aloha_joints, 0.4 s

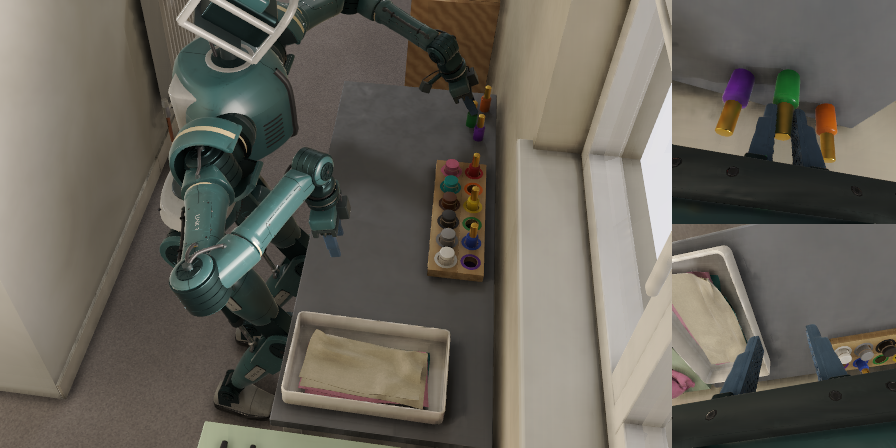R joints 112 79 -91 144 -82 92 -120, 303 -263 202, 21 2 -98, -9 100 0, 46. L joints 71 65 -80 97 61 -63 46, 550 380 62, 46 8 -88, -16 99 1, 16. Torso joints 373. Base. Camera 491 -1268 1399, -12 65 -75, 98 19 0
[1.239, 1.143, -1.401, 1.698, 1.063, -1.102, 0.811, 0.15, 1.951, 1.383, -1.595, 2.513, -1.429, 1.612, -2.094, 0.42, 0.373, 0.000, 0.000, 0.000]

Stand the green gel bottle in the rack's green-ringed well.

[1.245, 1.145, -1.395, 1.702, 1.069, -1.113, 0.807, 0.00, 1.951, 1.384, -1.595, 2.514, -1.429, 1.612, -2.094, 0.42, 0.373, 0.000, 0.000, 0.000]
